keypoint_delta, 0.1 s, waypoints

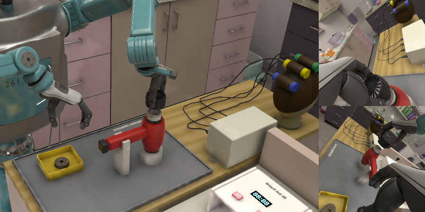R -204 665 928, 0 100 0, 99 0 13, 59, tips 15 10 124, 21 84 126, 4 84 125. L 33 619 1013, 1 100 0, -28 0 -96, 49, tips 15 -14 124, 21 -79 125, 3 -78 125. Base. Camera 855, 4 54 84, 100 -7 0

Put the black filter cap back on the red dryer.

R500499501496501498505501500t500499500i500500500m500499500 L500514499510500511494500485t504460488i499528493m501514496 B500500500
